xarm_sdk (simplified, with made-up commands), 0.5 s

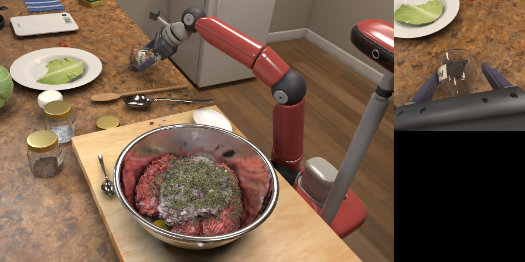R 444 -377 945, 55 -44 -71, -49 -86 15, 92. Camera 882 704 1555, -42 -67 -61, -88 47 10
arm.set_servo_cartesian([444.1, -376.6, 945.2, 168.0, -43.1, -21.5])
arm.set_gripper_position(712)

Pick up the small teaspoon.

arm.set_servo_cartesian([428.9, -365.1, 969.6, 168.1, -43.2, -21.5])
